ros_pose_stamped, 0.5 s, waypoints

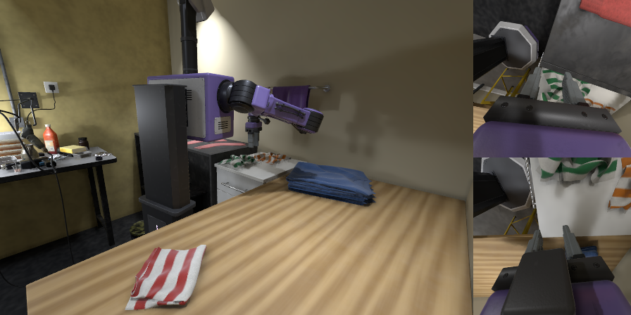R 378 -145 998, 1 -1 -100, 100 -6 1, 42. L 405 172 1001, 0 0 -100, 100 -4 0, 44. Base. Camera -637 -677 1230, 82 52 -26, 54 -84 1
right_pose: {position: {x: 0.3780, y: -0.1447, z: 0.9978}, orientation: {x: 0.729, y: 0.685, z: 0.000, w: 0.005}}
right_gripper: {position: 0.0425}
left_pose: {position: {x: 0.4051, y: 0.1719, z: 1.0006}, orientation: {x: -0.723, y: -0.691, z: -0.002, w: 0.001}}
left_gripper: {position: 0.0437}
base: {forward: 0.0000, left: 0.0000, turn_left: 0.000}

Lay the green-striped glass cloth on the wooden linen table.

right_pose: {position: {x: 0.3630, y: -0.0547, z: 0.9614}, orientation: {x: 0.749, y: 0.663, z: 0.002, w: 0.001}}
left_pose: {position: {x: 0.3948, y: 0.1217, z: 0.9653}, orientation: {x: -0.735, y: -0.678, z: -0.003, w: 0.002}}
